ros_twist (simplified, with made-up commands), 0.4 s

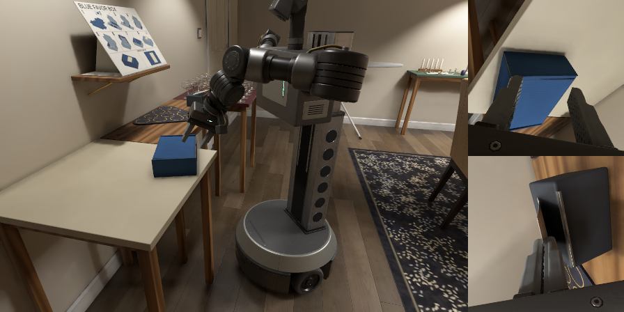R 213 -731 871, 75 -54 -37, -30 22 -93, 0. L 543 250 924, 38 -41 -83, 89 -7 44, 50. Base. Camera 709 1023 1242, -33 -84 -43, -93 36 1

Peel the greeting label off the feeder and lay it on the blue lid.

right_twist: {linear: {x: 0.056, y: 0.007, z: 0.084}, angular: {x: 0.00, y: 0.01, z: 0.01}}
right_gripper: {position: 0.000}
left_twist: {linear: {x: 0.000, y: 0.000, z: 0.000}, angular: {x: 0.00, y: 0.00, z: 0.00}}
left_gripper: {position: 0.050}
cmd_vel: {linear: {x: 0.000, y: 0.000}, angular: {z: 0.000}}
